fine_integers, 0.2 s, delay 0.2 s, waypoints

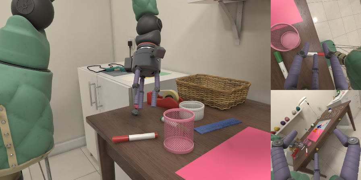R 427 -89 317, 56 83 -9, 82 -56 -10, 102. L 312 380 127, 42 -40 -81, 11 -87 49, 42. Camera 773 74 321, -82 50 -27, 53 85 -4
42671,-8926,31724,-17341,-8091,-14998,10194,31176,38009,12666,25964,2937,5351,4152

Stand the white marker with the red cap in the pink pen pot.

42643,-8916,31740,-17332,-8089,-15008,10197,28982,36120,12436,26278,-6877,1860,4154
